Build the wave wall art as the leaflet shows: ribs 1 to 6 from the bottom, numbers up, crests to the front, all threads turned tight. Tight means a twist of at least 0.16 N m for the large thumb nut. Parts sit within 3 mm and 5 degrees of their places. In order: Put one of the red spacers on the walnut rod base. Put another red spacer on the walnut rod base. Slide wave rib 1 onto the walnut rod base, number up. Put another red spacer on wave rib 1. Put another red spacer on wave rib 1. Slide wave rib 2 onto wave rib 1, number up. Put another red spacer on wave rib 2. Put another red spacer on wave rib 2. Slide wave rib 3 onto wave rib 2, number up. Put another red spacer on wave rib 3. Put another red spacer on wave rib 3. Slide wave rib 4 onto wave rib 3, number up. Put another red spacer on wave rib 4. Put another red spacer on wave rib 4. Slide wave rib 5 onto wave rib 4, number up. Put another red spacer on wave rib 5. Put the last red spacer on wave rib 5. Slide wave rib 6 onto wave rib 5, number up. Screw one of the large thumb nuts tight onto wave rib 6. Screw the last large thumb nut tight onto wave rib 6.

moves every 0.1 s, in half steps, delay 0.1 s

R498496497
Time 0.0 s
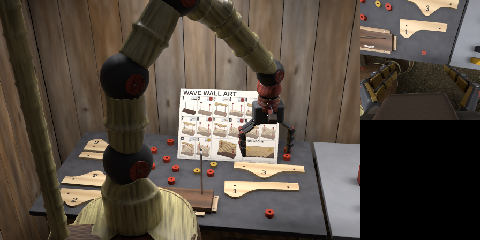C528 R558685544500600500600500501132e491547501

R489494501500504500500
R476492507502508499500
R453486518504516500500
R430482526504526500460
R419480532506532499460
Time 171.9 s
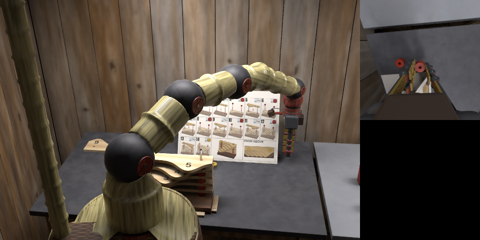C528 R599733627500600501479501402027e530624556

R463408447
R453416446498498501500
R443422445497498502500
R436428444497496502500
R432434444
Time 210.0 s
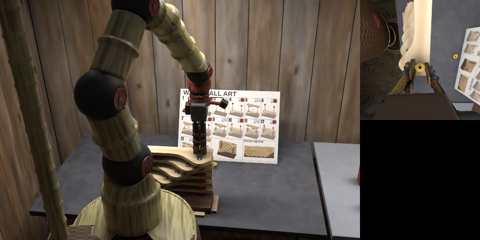C528 R506690567500600500513500599026e468552499

hold
hold
R499498498500516500500
R499498498500538500500
R499498498500566500500
R499498498500592500500
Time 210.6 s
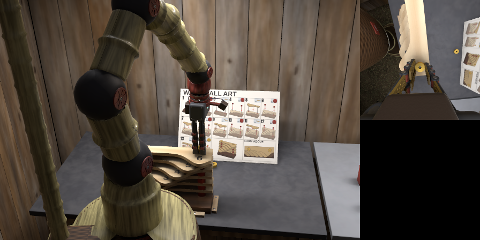C528 R506690567500600500532500595026e468552499

R499498498500604500500
R499498498500606500500
R498498497499606498500
R498498497499606498500
R498498497500606500500
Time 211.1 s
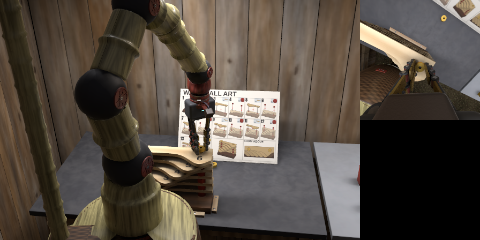C528 R506690568500600500596500527026e468552499

R498498497500606500500
R498498497500606500500
R498498497500606500500
R496498498500608500500
R496498498500608500500
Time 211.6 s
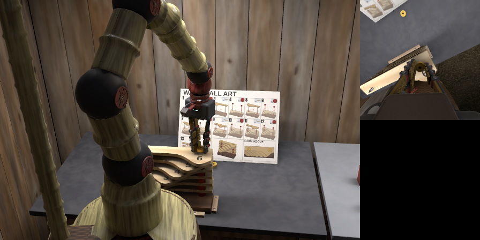C528 R506691567500600500575500434026e468552500

R496498498500606500500
R496498498497606499500
R496498498497606499500
R496498498500606500500
R496498498500606500500
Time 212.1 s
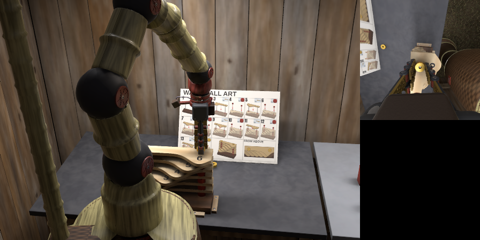C528 R506691567500600500485500401026e468551500

R496498498499606498500
R497498499499606498500
R497498499498606501500
R497498499500606500500
R497498499500604500500
